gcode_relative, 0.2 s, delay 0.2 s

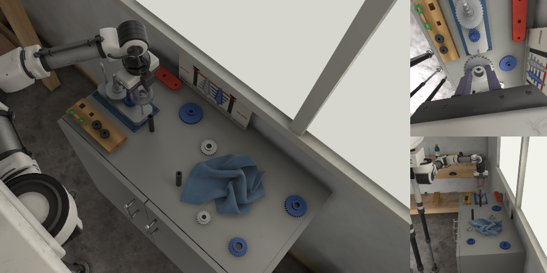R 636 179 181, 0 0 -100, 100 1 0, 31. Base. Camera 292 -293 1081, 37 25 -90, 67 -73 7

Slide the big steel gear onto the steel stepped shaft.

G91 G1 X-0.7 Y42.9 Z0.7 A0.0 B0.0 C0.0 S0.0
